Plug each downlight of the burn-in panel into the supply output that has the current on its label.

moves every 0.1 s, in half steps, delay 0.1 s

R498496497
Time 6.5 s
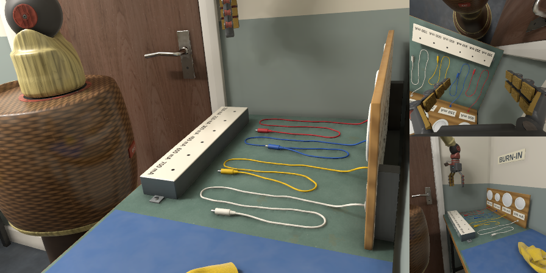C523 R511539497500600500507500600132e424410491

B499498500
R497498499 B495492500
B490485500
B485477500
B481470500
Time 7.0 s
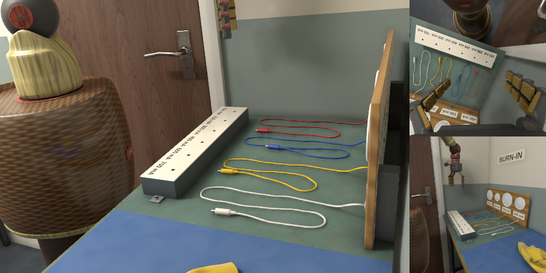C523 R508540493500600500507500600132e422410488

B477464500
B473459499
B471454499
B469451500
B468450500
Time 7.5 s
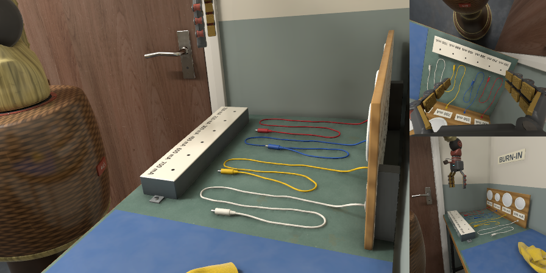C523 R493539472500600500507500600132e408410470

B468450499
B469451499
B470453500
B472457500
B475462500
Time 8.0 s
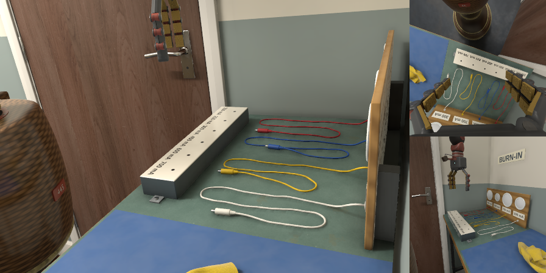C523 R475539448500600500507500600132e390411445

B479467499
B484474499
B488481500
B493489500
hold
